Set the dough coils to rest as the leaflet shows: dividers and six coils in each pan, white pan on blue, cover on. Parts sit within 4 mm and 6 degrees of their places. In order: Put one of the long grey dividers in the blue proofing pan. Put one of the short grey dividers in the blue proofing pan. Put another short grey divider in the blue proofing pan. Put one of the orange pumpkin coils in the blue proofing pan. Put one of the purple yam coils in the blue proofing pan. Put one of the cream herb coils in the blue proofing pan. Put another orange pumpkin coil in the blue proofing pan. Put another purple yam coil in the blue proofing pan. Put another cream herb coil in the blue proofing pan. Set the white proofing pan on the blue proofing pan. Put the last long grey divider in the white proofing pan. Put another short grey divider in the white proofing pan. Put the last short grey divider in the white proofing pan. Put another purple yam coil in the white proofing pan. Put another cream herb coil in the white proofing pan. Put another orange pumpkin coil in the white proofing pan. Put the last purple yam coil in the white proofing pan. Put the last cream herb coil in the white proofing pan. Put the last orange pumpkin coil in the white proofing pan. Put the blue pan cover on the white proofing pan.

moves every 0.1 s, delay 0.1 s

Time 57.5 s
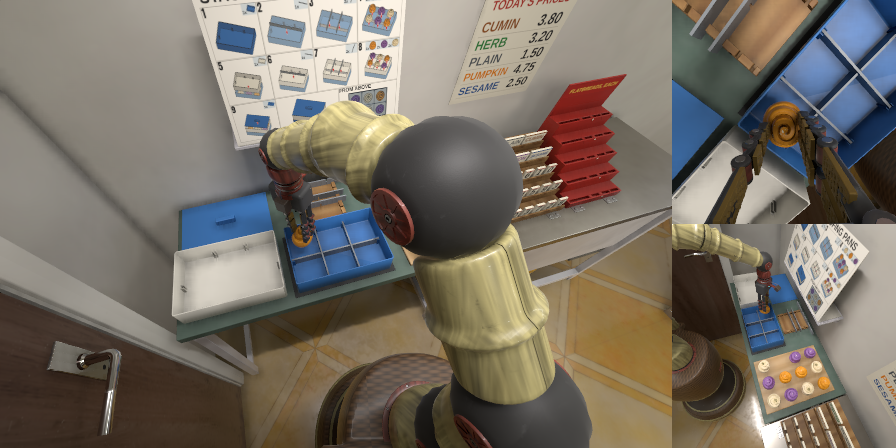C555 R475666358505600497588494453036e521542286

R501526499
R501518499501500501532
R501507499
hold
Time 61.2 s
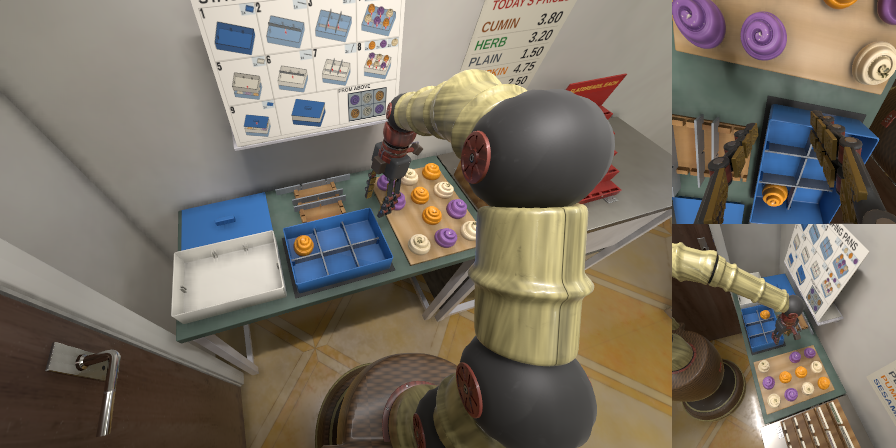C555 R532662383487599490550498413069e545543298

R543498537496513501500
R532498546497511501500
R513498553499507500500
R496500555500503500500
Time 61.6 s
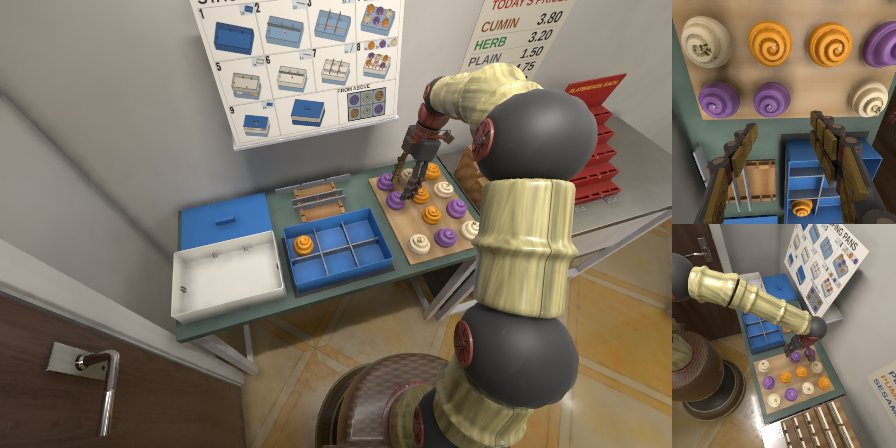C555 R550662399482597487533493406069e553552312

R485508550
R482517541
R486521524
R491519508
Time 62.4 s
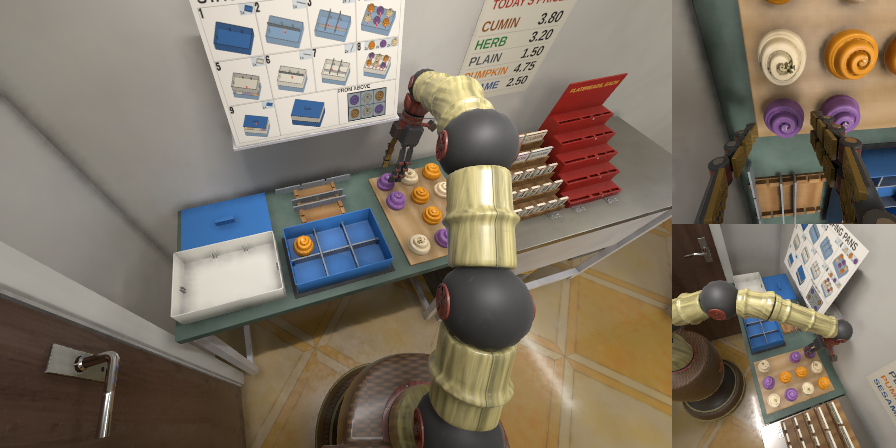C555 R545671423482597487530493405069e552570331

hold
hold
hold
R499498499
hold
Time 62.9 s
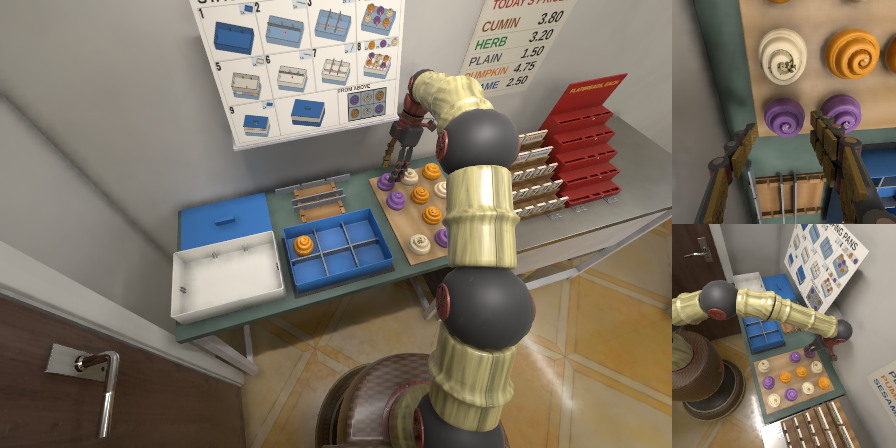C555 R544671423482597487530493405069e552570331

hold
hold
R501506497
R500513496500501499500
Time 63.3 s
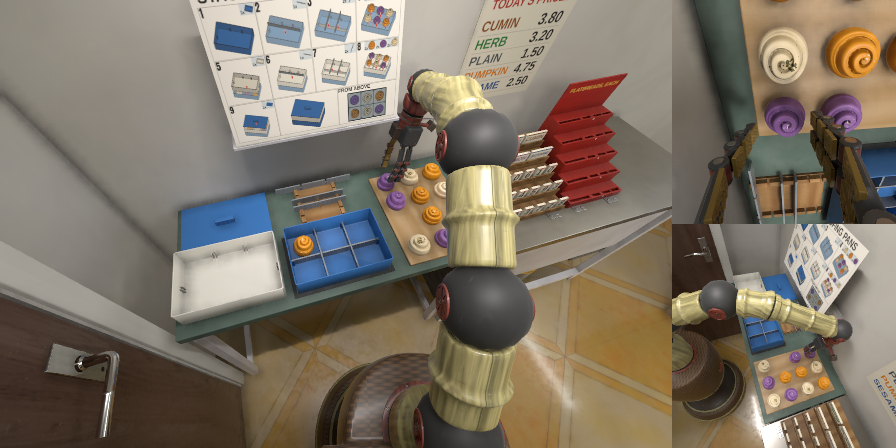C555 R544671423482597487530493405069e551570331

R499516496
R498512497
R499506498
hold
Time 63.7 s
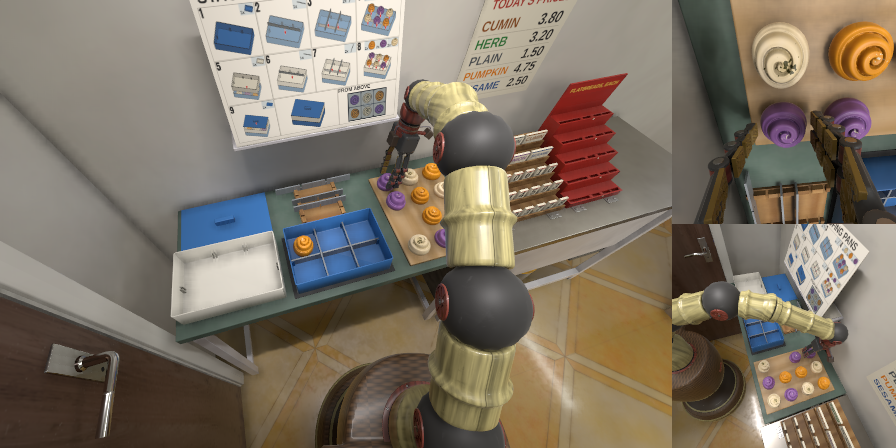C555 R543678422482598487529493405069e551572332

R501498499
R501498499500500500469
hold
hold
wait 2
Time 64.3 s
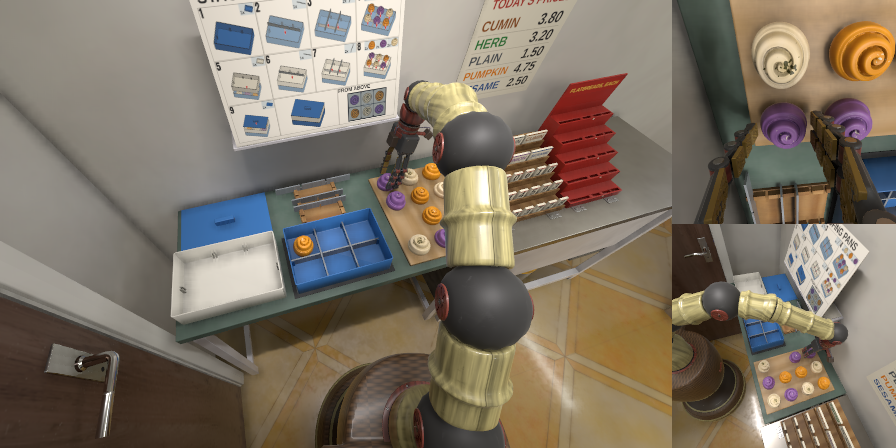C555 R543678422482598487529493405067e551572332

hold
hold
hold
hold
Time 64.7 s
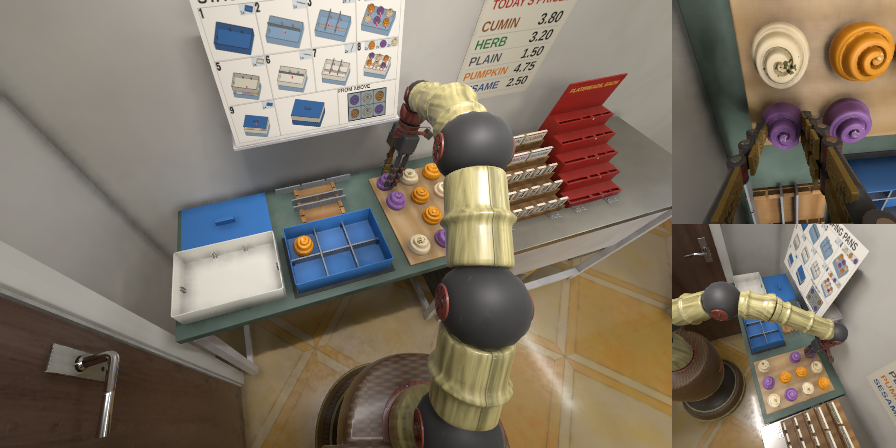C555 R543678422482598487529493405040e551572332

R500499499500500500497
hold
hold
hold
hold
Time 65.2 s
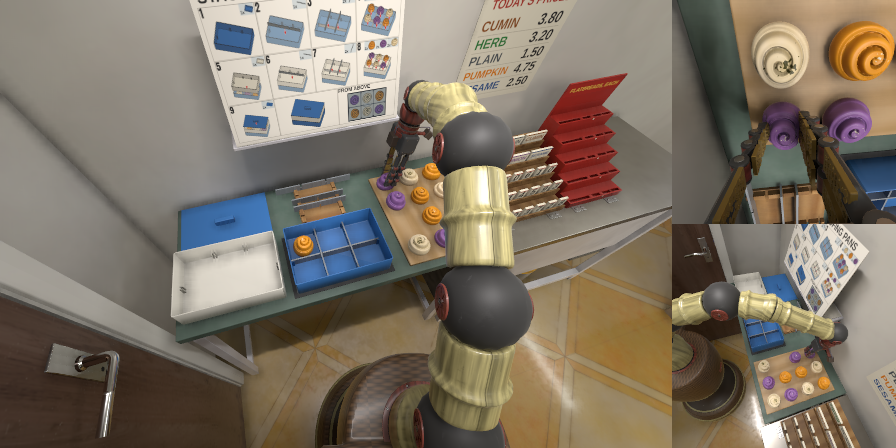C555 R543678422482598487529492405038e551572332

hold
hold
R503487500
R505474501
R508461501
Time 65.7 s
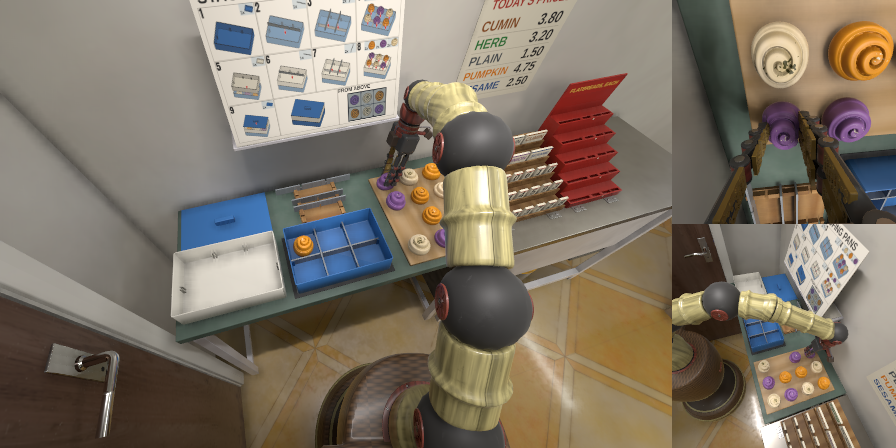C555 R544677422482598487529492405038e551572332

R510457495
R513465477
R515478459
R513490446500501500500
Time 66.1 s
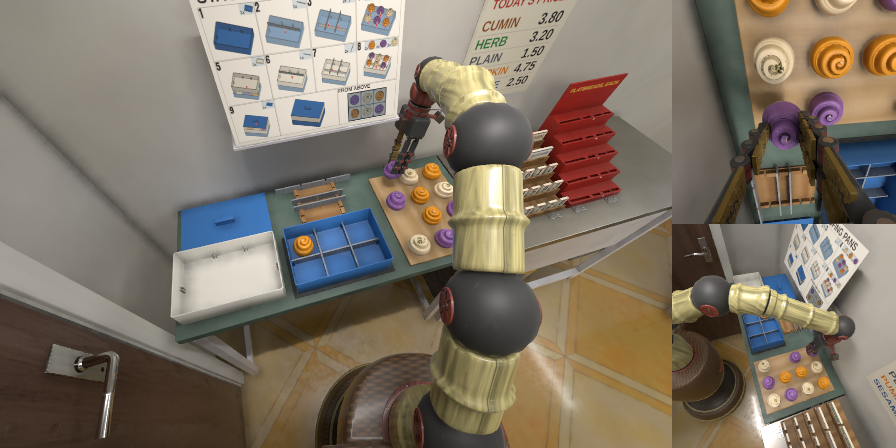C555 R548661418482598487529493405038e553564325

R506496443500503500500
R490500445500508500500
R474500451499513499500
R460501459499517499500
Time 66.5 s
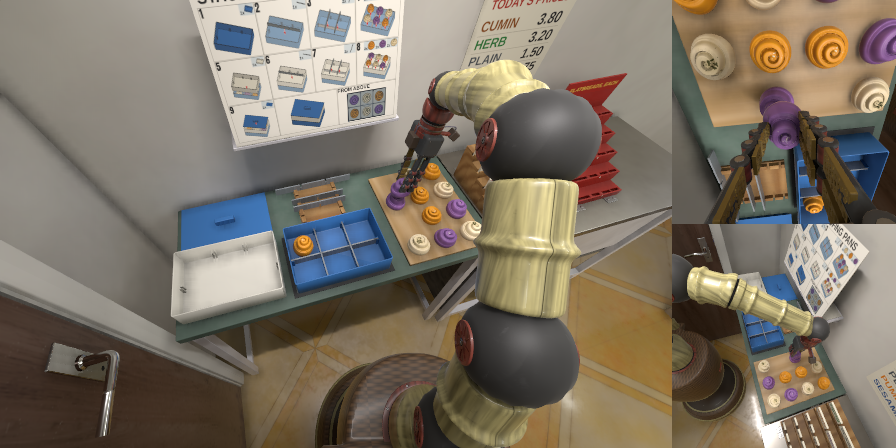C555 R549659396481598490523494403038e552549307

R451501466499519499500
R448501470500519500500
R447500472500519501500
R447500474500520501500
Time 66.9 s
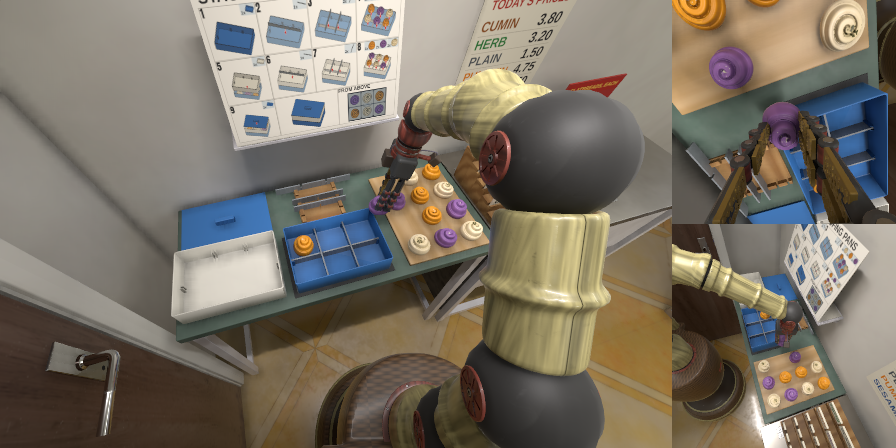C555 R530661381481598495497494400038e546541293

R448501474499520502500
R450501475499519502500
R454500477500517502500
R464499482500513502500
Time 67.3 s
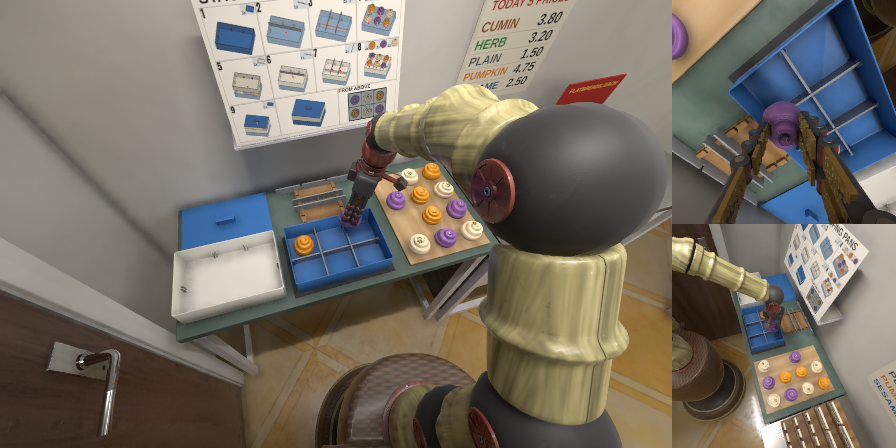C555 R508662370480598501468494405038e539537283

R477499488499509502500
R489499495499505502500
R497498498
hold
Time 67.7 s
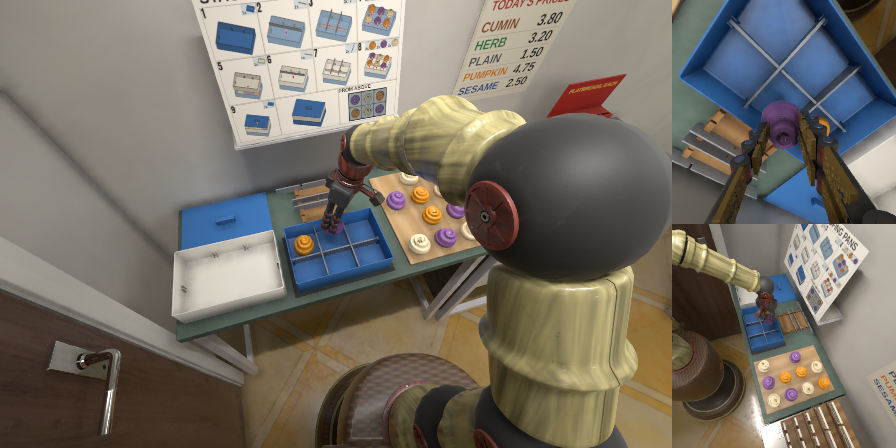C555 R497662365479598504454493411038e537536279

hold
hold
hold
R501509500500500501500
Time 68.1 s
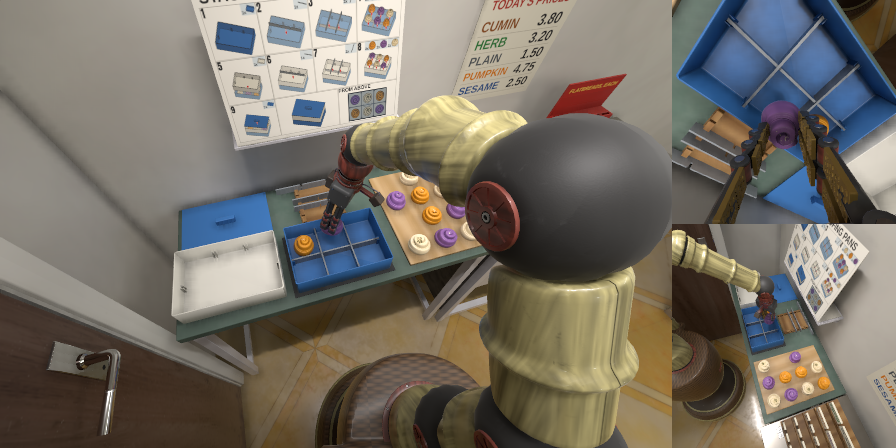C555 R497662365478598503454493411038e537536278

R501521500499500501500
R501530499498499501500
R501530499
R501525499
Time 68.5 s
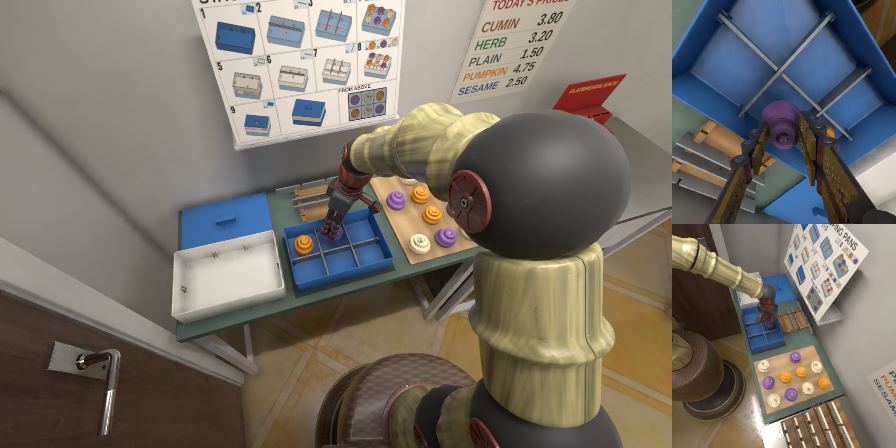C555 R497672365477597501455490411038e536539284

R501516499501500500531
R501507498
hold
hold
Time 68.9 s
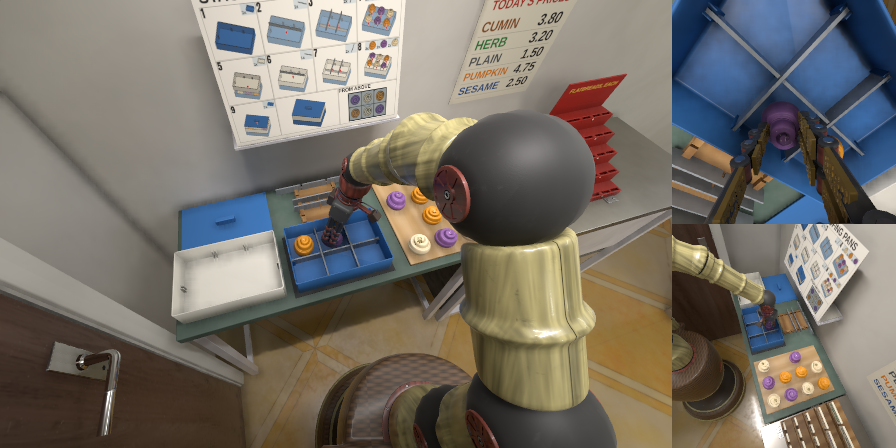C555 R497679365477597501455491411038e535542288

hold
hold
hold
hold
